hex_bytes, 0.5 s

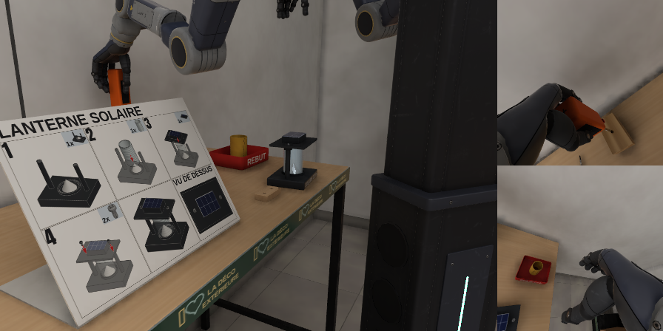R 130 -129 1254, 0 100 0, -61 0 80, 90, tips 15 -5 124, 21 99 125, 4 99 125, -13 100 122, -28 99 105. L -363 85 1124, 3 100 2, 82 -1 -58, 36, tips 16 -20 125, 22 -71 125, 5 -71 125, -12 -65 121, -28 -67 109. Base. Camera 352, 0 26 96, 100 0 0

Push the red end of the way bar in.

8077FC7FD8008008001258008008008008008008008008008008008008008008007FD7FD8737FB8167F9C8C800800800800800800800800800800800800800800800800800800
